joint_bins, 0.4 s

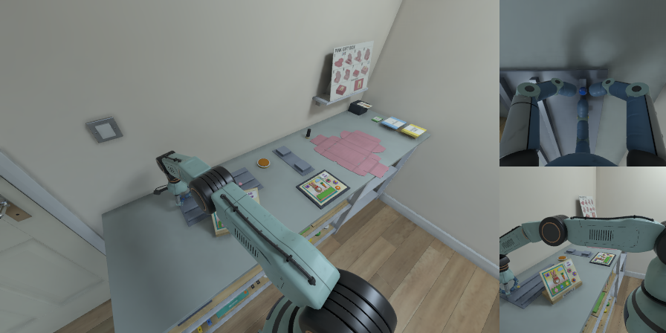R joints -10 76 34 -1 63 41, 691 122 21, 3 0 -100, 86 -51 2, 22, tips 0 -19 132, 17 10 133, -16 10 133. Torso joints 312. Base. Camera 38 164 769, 60 -41 -68, -56 -83 0

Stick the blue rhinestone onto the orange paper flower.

128 130 126 128 128 128 29 128 132 128 125 125 128 132 125 128 128 128 128 128
